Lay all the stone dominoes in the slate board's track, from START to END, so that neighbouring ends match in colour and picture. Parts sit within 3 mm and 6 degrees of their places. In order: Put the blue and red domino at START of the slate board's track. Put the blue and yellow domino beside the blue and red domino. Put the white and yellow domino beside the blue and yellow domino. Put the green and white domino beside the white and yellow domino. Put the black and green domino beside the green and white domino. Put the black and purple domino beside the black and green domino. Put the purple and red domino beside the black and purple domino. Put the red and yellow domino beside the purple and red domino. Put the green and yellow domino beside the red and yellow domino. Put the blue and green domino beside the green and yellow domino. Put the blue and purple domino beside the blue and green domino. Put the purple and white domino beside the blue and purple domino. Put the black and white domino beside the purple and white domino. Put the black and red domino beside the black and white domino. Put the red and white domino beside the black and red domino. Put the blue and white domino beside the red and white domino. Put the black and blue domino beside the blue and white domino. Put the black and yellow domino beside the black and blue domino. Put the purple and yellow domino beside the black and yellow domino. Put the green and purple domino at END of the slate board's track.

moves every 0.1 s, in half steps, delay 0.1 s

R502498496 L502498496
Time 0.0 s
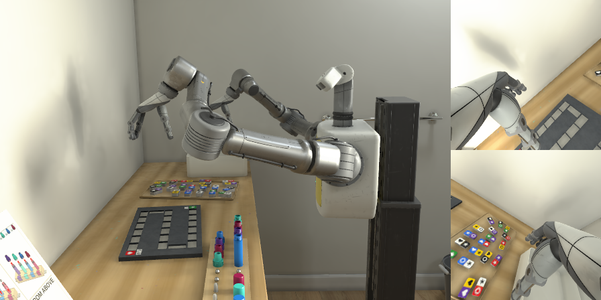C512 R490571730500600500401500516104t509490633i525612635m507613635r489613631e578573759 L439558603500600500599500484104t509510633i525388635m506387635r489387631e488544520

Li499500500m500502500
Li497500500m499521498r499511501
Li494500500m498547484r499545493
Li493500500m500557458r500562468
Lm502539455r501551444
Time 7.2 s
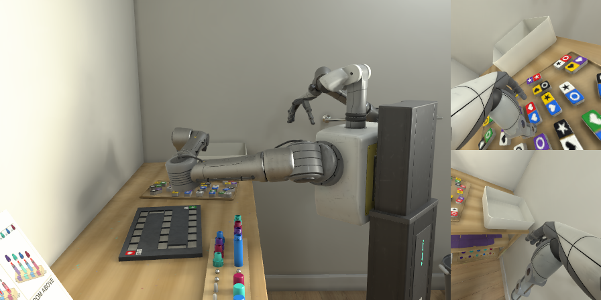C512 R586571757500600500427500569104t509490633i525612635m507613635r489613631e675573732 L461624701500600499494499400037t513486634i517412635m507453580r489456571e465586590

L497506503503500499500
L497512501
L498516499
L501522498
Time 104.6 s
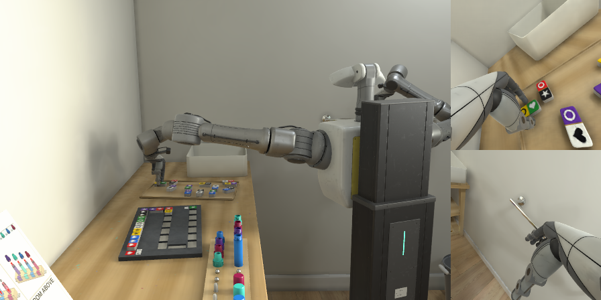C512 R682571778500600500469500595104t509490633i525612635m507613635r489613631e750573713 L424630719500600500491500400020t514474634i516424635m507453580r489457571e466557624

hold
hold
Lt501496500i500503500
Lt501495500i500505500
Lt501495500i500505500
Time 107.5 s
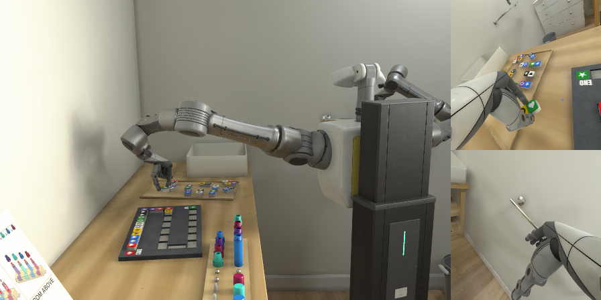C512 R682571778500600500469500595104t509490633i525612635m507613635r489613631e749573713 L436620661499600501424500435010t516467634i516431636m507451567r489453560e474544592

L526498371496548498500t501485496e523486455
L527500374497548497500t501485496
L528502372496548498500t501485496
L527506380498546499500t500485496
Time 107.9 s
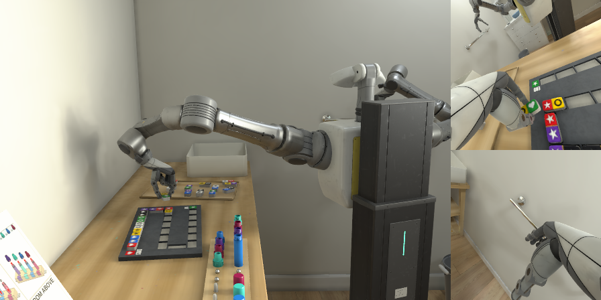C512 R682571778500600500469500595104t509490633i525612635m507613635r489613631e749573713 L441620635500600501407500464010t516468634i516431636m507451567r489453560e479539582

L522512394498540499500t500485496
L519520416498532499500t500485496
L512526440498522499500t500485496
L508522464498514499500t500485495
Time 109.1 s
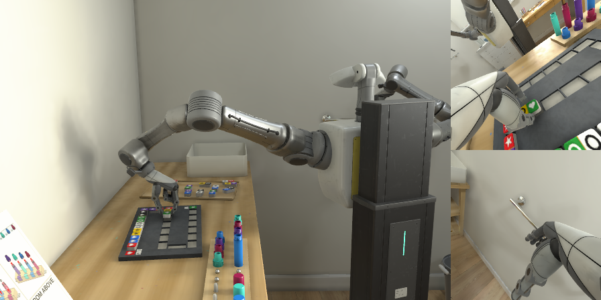C512 R682571778500600500469500595104t509490633i525612635m507613635r489613631e749573713 L446627612500600499400500494010t516468634i517431635m507451567r489453560e484536576

L503508499t500485496
L503504499t500485496
Lt500485496
Lt500484496
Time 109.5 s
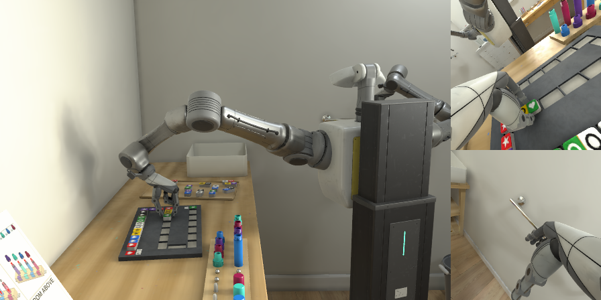C512 R682571778500600500469500595104t509490633i525612635m507613635r489613631e749573713 L446629613500600500400500495011t516468634i517431635m507451567r489453560e483536576

Lt500484496
Lt500484495
Lt501484495
Lt500492498i500507498
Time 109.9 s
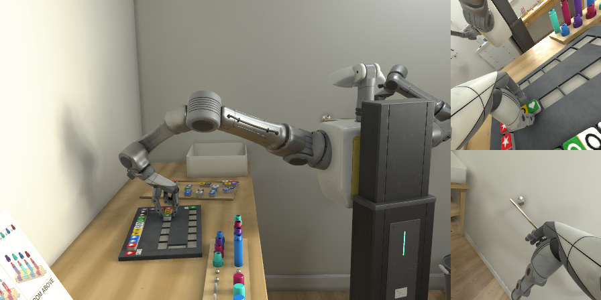C512 R682571778500600500469500595104t509490633i525612635m507613635r489613631e749573713 L446629613500600500400500495010t516468634i517431635m507451567r489453560e483536576

Lt500501500i500501500
Li501500500
Lt500501500i501500500
Li500499500
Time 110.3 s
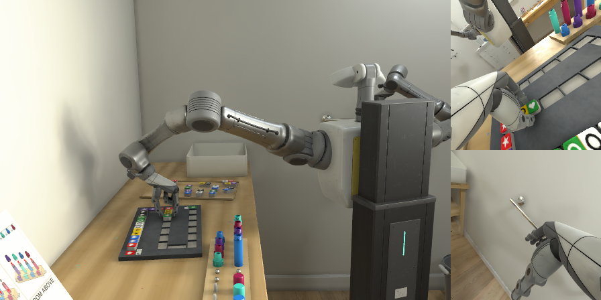C512 R682571778500600500469500595104t509490633i525612635m507613635r489613631e749573713 L446629613500600500400500495013t515470634i518430636m507451567r489453560e483536576

Lt500501500
Lt499505500i500495500m500500501
Li499495500m500501506r500502505
Li499497500r500503507
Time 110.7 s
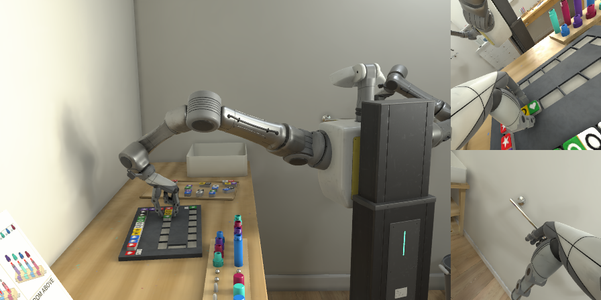C512 R682571778500600500469500595104t509490633i525612635m507613635r489613631e749573713 L446629613500600500400500495018t515473634i517426636m507451568r489453561e483536576

Lt500501500m500500506r500503507
Lm500500506r500501505
Lm500500502r500500504
L501494498t500499500m500500502
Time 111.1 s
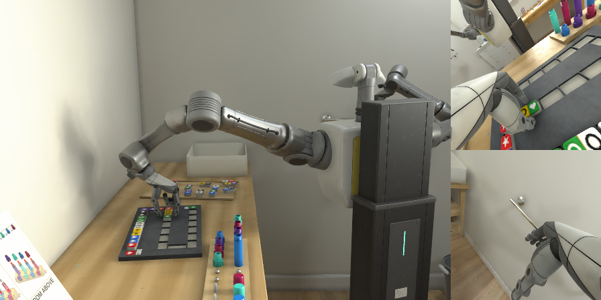C512 R682571778500600500469500595104t509490633i525612635m507613635r489613631e749573713 L446629613500600500400500495020t514475634i517425636m507452577r489457569e483536576

L501490498m500500502
L501484498
L503476499m500500502
L509470509
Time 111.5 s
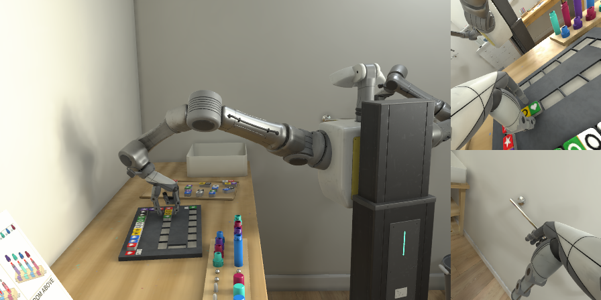C512 R682571778500600500469500595104t509490633i525612635m507613635r489613631e749573713 L446627612500600500400500494019t514474634i517425636m507452579r489457571e484536576

L518468528500502500500m500501501
L530472549
L540482571500504500500
L548492586500504500500
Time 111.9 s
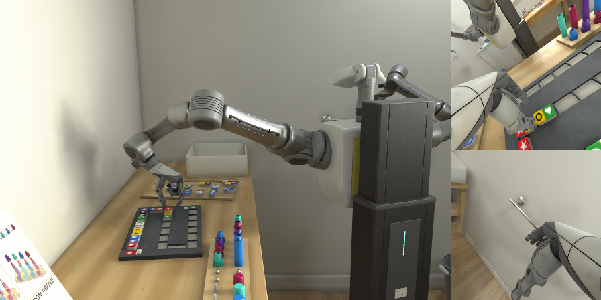C512 R682571778500600500469500595104t509490633i525612635m507613635r489613631e749573713 L450621620500600500400500496019t514474634i517425636m507453580r489457571e485535575

L555498596500506500500
L557500601503506499500
L559498602503506499500
L561498603503504499500
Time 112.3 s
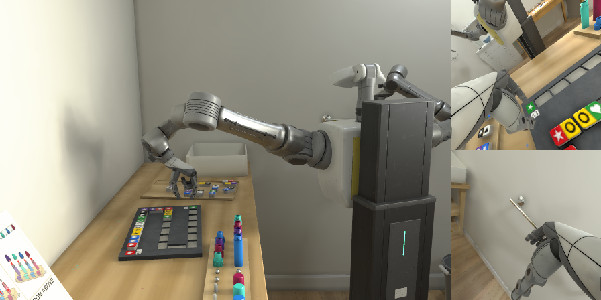C512 R682571778500600500469500595104t509490633i525612635m507613635r489613631e749573713 L461621640500600499400500500019t514474634i517425636m507453580r489457571e482537579

L559498602503504499500
L559500602501506498500
L558502604
L554504598502504501500
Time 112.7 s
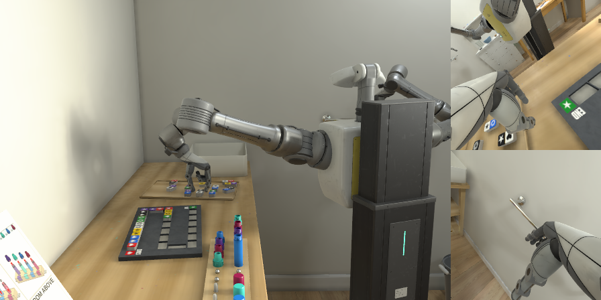C512 R683571778500600500469500595104t509490633i525612635m507613635r489613631e749573713 L473621661500600499400500504019t514474634i517425636m507453580r489457571e476541589

L549506584502504501500
L539510564503504499500
L527512546
L516510527
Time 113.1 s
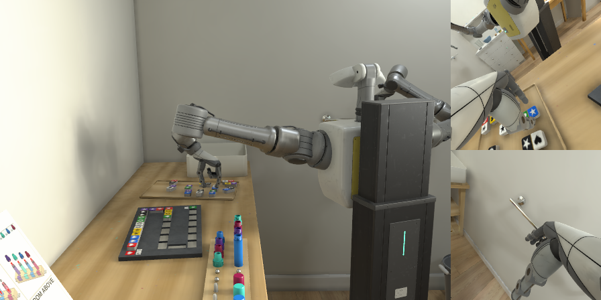C512 R683571779500600500469500595104t509490633i525612635m507613635r489613631e749573713 L482623678500600499400500507019t514474634i517425636m507453580r489457571e470547601

hold
hold
hold
L501500498
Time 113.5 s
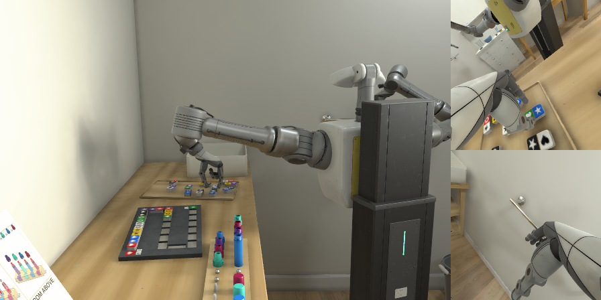C512 R683571778500600500469500595104t509490633i525612635m507613635r489613631e749573713 L483624680500600500400500506019t514474634i517425636m507453580r489457571e469548604

hold
L501502498
hold
hold
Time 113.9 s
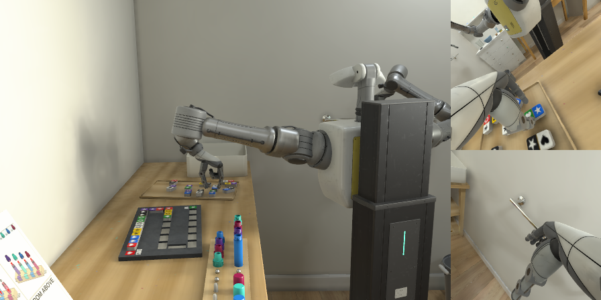C512 R683571778500600500469500595104t509490633i525612635m507613635r489613631e749573713 L483624680500600500400500506019t514474634i517425636m507453580r489457571e469549604

hold
L498508499
L498518499
L499524497
L501522498
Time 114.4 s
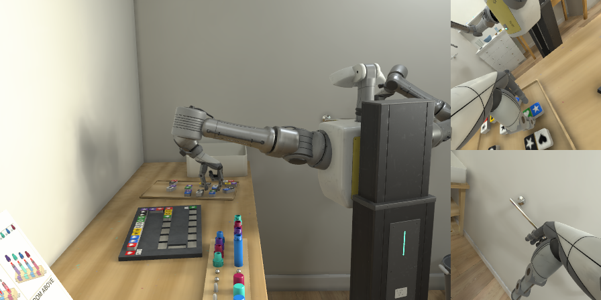C512 R683571778500600500469500595104t509490633i525612635m507613635r489613631e749573713 L483627680500600500400500506019t514474634i517425636m507453580r489457571e469549605

L501518498
L501512498
L501506498
hold
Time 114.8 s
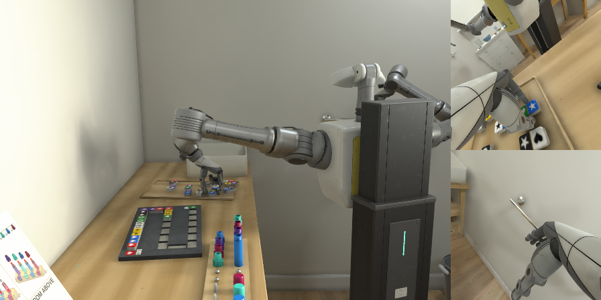C512 R683571778500600500469500595104t509490633i525612635m507613635r489613631e749573713 L483631680500600500400500506019t514474634i517425636m507453580r489457571e469550606

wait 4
L501496498
hold
hold
hold
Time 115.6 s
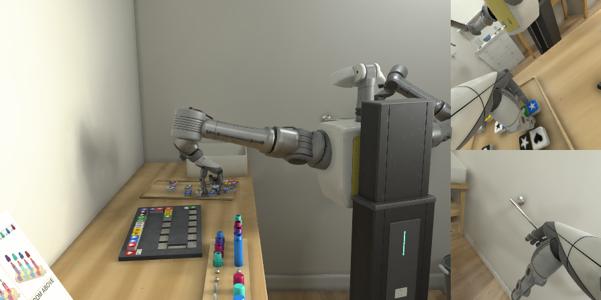C512 R683571778500600500469500595104t509490633i525612635m507613635r489613631e749573713 L483630680500600500400500506019t514474634i517425636m507453580r489457571e469550605

Lt501496500i500504500
Lt501495500i500506500
Lt501495500i500506500
Lt501496500i500506500
Lt500499499i500503499
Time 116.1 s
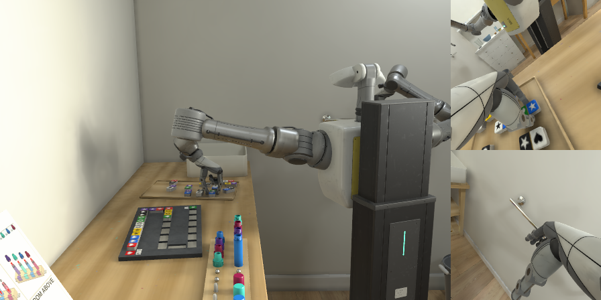C512 R683571778500600500469500595104t509490633i525612635m507613635r489613631e749573713 L483630680500600500400500506012t515470634i517430636m507453580r489457571e469550605

Lt501494498i501508497m499500499r500500499
Lt501487497i502513496m500500497r500500497
Lt501483496i502515496m500500496
L501494498t501484496i502514496r500500497
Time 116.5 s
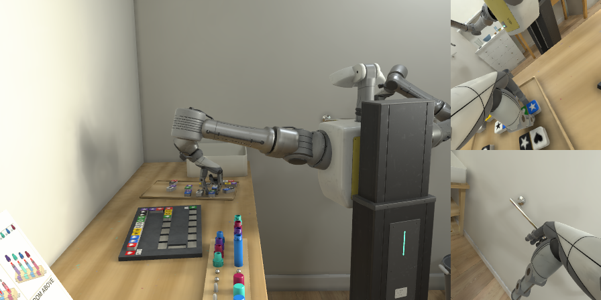C512 R683571778500600500469500595104t509490633i525612635m507613635r489613631e749573713 L483630680500600500400500506010t515469634i517432635m507453578r489456569e469550606

L501486498t501484495i502515495m500500497r500500497
L501476498t501484495m500500497r500500497
L501468498t501484495m500500497r500500497
L479460493500508500500t501484495m500500497r500499497
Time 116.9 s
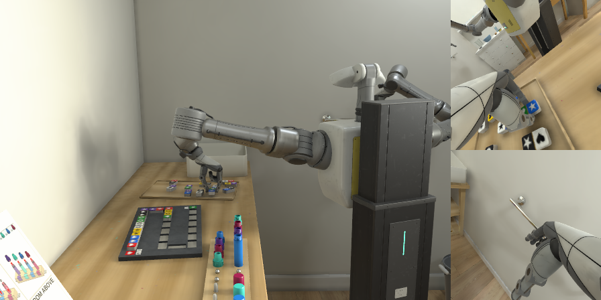C512 R682571778500600500469500595104t509490633i525612635m507613635r489613631e749573713 L483627680500600500400500506010t515469634i516432635m507453574r489456565e469550605

L438456482500522500500t501484495m500500497r500499497
L418464478500528500500t501484496m500500497r500499497
L430480479500522500500t501485496m500500497r500499498e497498521
L458492487499514502500t501484496m500499498e497502516
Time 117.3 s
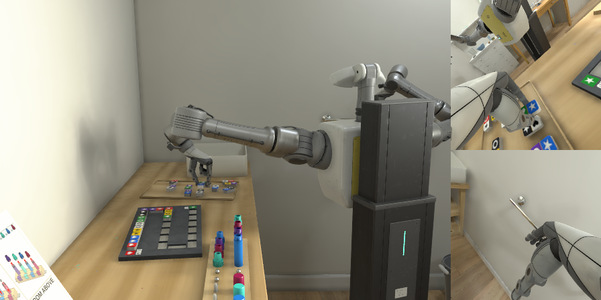C512 R683571778500600500469500595104t509490633i525612635m507613635r489613631e749573713 L471620677501600501402501520010t515469634i516432635m507453570r489455561e469549605

L483496494t501484495m500499498r500498499e498502510
Lt501484495m500499499
L501498498t501484495
Lt501484495
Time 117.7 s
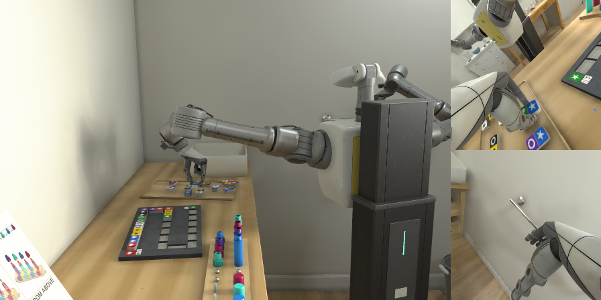C512 R683571778500600500469500595104t509490633i525612635m507613635r489613631e749573713 L467619676500600500403500524011t515469634i516432635m507452568r489453560e469549606

Lt501484495 B501500503
Lt501484496 B502498514
L501498498t501484496 B505497529
Lt501484496 B508495544
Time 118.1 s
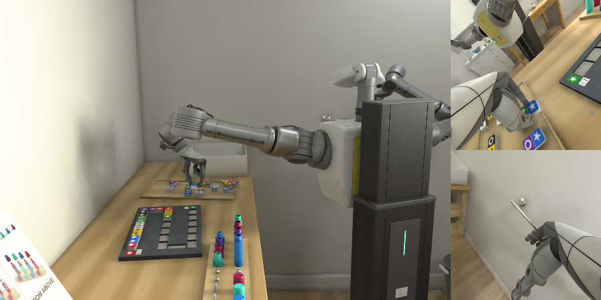C512 R679571780500600500467500594104t509490633i525612635m507613635r489613631e748573715 L466619672500600500402500522011t515469634i516432635m507452568r489453560e469549605

Lt501484495 B511494556
Lt501484495 B512493566
Lt501484495 B513493573
Lt500484495 B514492575
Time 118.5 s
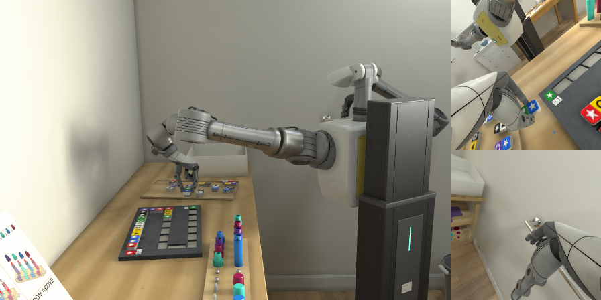C512 R651571793500600500452500587104t509490633i525612635m507613635r489613631e732573738 L460619650500600500400500505011t515469634i516432635m507452568r489453560e473549586

Lt500484495 B514492574
Lt500484495 B512493569
Lt500484495 B511494561
Lt500484496 B509495550
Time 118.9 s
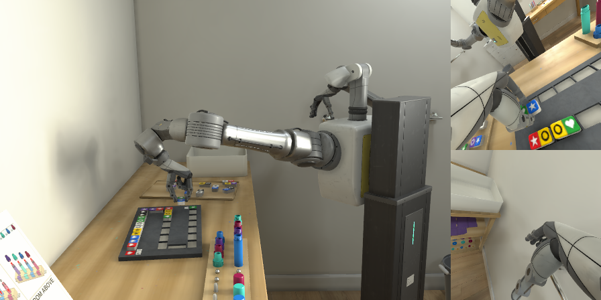C512 R615571801500600500435500576104t509490633i525612635m507613635r489613631e705573764 L457619622500600500401500484011t515469634i516432635m507452568r489453560e484549561

Lt500484496 B506496535
Lt500484495 B503498520
Lt500484495
Lt500484495
